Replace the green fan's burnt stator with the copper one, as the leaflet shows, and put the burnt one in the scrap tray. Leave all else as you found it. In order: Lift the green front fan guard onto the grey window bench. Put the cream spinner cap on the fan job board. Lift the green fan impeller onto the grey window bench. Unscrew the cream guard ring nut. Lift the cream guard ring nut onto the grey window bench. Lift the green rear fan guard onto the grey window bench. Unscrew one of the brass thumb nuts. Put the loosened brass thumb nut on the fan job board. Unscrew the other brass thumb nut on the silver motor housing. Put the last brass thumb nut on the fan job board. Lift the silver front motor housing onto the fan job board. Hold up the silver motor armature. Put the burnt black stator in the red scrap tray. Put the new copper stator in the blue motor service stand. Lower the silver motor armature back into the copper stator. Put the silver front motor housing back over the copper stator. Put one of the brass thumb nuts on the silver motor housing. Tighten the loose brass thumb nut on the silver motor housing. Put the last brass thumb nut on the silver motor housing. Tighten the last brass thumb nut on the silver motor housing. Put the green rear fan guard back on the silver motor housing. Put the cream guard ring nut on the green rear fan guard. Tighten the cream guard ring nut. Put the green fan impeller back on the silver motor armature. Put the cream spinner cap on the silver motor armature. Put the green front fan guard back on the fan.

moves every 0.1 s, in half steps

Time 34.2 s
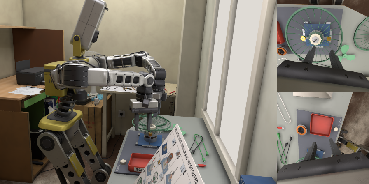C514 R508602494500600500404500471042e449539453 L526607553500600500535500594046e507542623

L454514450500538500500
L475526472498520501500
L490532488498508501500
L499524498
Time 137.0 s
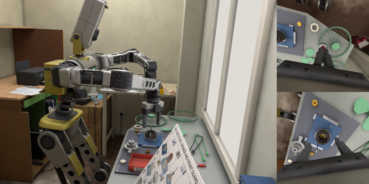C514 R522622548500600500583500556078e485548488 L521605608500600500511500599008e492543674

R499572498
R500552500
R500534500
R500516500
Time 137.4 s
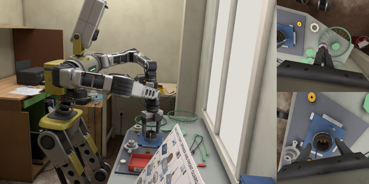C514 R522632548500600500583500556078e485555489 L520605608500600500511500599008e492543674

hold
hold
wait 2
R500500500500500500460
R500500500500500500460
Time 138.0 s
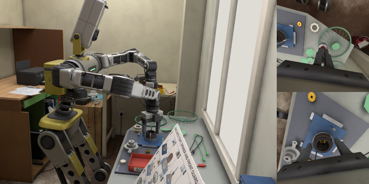C514 R522632548500600500583500556061e485555489 L520605608500600500510500599008e492543674

R500500500500500500460
R500500500500500500490
R500490500500500500490
R500474500500500500490
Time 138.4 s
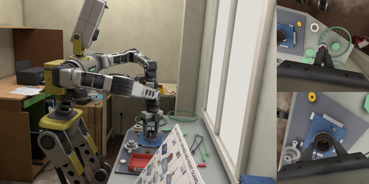C514 R522632548500600500583500556061e485555489 L521605608500600500511500599008e492543674

R500448497
R498428491
R497422474
R493428454e476458458
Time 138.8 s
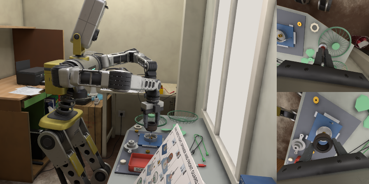C514 R521617544500600500583500556061e483548486 L521605608500600500511500599008e492543674

R488444428e463462442
R483462406
R479484388
R480502383
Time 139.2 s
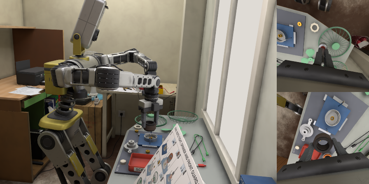C514 R517611523500600501583500556061e473543471 L521605608500600500510500599008e492543674

R478518381
R478526384
R479534388
R483540396e442512460
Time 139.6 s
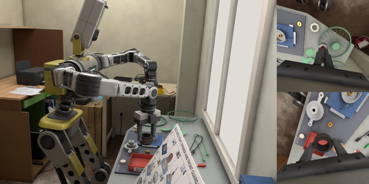C514 R513618498500600501583500556061e458547457 L521605608500600500510500599008e492543674

R485542415
R489538442
R494528467
R499510486
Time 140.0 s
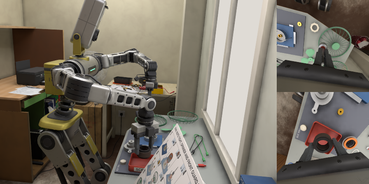C514 R511625487500600500583500556061e451550452 L521605608500600500510500599008e492543674

hold
hold
hold
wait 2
R502514496
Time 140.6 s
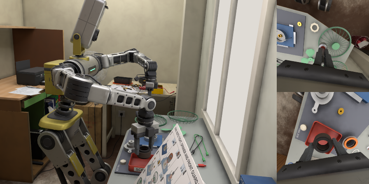C514 R511625487500600500583500556061e451550452 L521605608500600500511500599008e492543674

R504530492
R502538493
R502534496
R499528498
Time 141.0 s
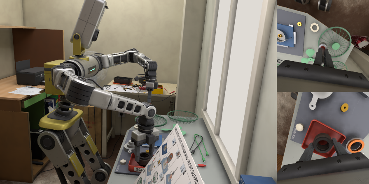C514 R511634486500600500583500556061e452553453 L521605608500600500511500599008e492543674

R499522498
R500510500
hold
hold
R498502501500500500517
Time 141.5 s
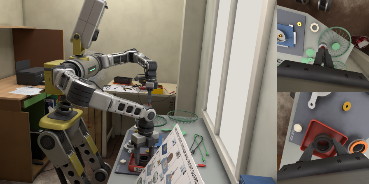C514 R511636486500600500583500556061e453554453 L521605608500600500511500599008e492543674

hold
hold
hold
R500488500
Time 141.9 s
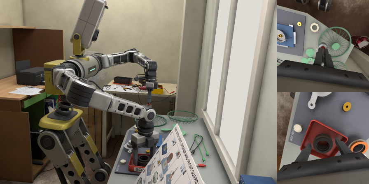C514 R511636486500600500583500556078e453554453 L521605608500600500510500599008e492543674

R500466500
R508450501500498500500
R522452505500494500500
R546460512500484500500
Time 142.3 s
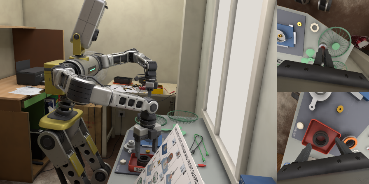C514 R515626487500600500581500559078e453551453 L520605608500600500510500599008e492543674

R575468519500472500500
R591478524500466500500
R595492526500466500500e576496562
R579504521500472500500e565504558
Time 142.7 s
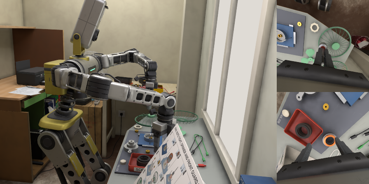C514 R533623492499600500564500576078e467550463 L521605608500600500510500599008e492543674

R555514514499480498500
R528518506499490498500
R511510501499496498500
hold
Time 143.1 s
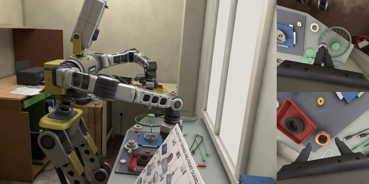C514 R539625493500600500559500581078e473553470 L520605608500600500511500599008e492543674

R500500500
hold
hold
R500518500500500500520
R500534500
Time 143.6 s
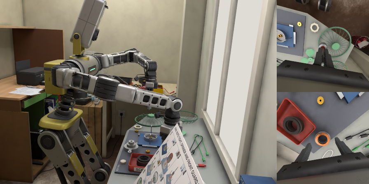C514 R539628493500600500559500581093e473553470 L520605608500600500510500599008e492543674

R499544498
R499540498
R500534500
R501524502
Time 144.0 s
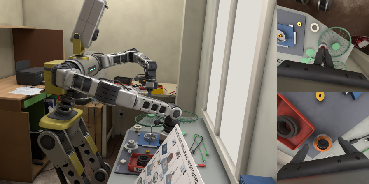C514 R539636493500600500559500581098e474557471 L520605608500600500510500599008e492543674

R498514501
hold
R500500500
hold
R500500500500500500460
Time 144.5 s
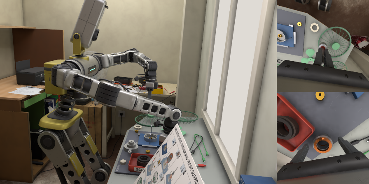C514 R539637493500600500559500581098e474558471 L521605608500600500510500599008e492543674

R500500500500500500460
R500500500500500500460
R500500500502500499460
R501496502500500500490
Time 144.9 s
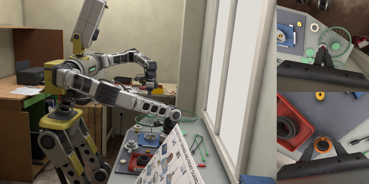C514 R539637493500600500559500581061e474558471 L521605608500600500510500599008e492543674

R499474506500500500490
R497446513500500500490
R489424537
R479418563
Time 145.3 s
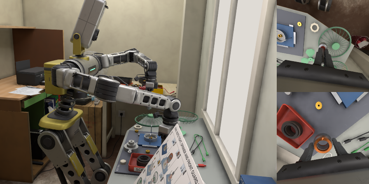C514 R537626499500600500559500581061e473554470 L521605608500600500510500599008e492543674

R472426587
R467440602
R464454611e521470529
R464466617e526474538
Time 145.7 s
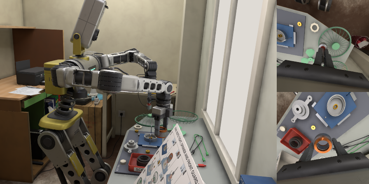C514 R530614520500600500559500581061e476546473 L521605608500600500510500599008e492543674

R462482618e529484546
R462498615e532494552
R467518599e529506549
R475534577e524516542
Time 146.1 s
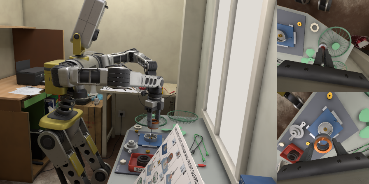C514 R523616543500600499559501581061e482545484 L521605608500600500510500599008e492543674

R484542547e517522530
R492540522e509518518
R498522507
hold
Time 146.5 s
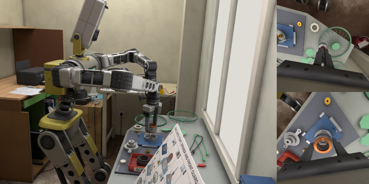C514 R521623548500600500559500581061e485549489 L521605608500600500511500599008e492543674

R500498500
hold
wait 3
R500516500
R502534499
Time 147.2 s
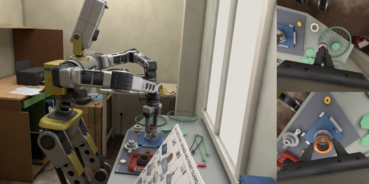C514 R521625548500600500559500581061e485549489 L521605608500600500510500599008e492543674

R502538499
R501526502
R498522501
R500520500
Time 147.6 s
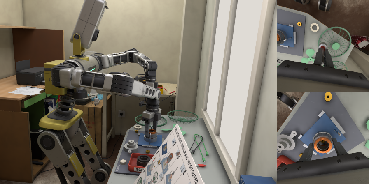C514 R522632548500600500559500581061e486553490 L521605608500600500510500599008e492543674

hold
R500502500
hold
hold
R500498500
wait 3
R500500500500500500517
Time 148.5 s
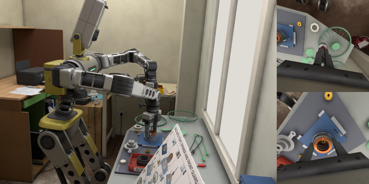C514 R522633548500600500559500581061e486554490 L521605608500600500510500599008e492543674

hold
hold
hold
R500492500
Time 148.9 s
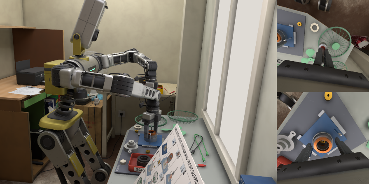C514 R522633548500600500559500581078e486554490 L521605608500600500510500599008e492543674

R500470500
R498448494 L500498490
R495440481500496500500 L501496463
R490438462500488500500 L501494432
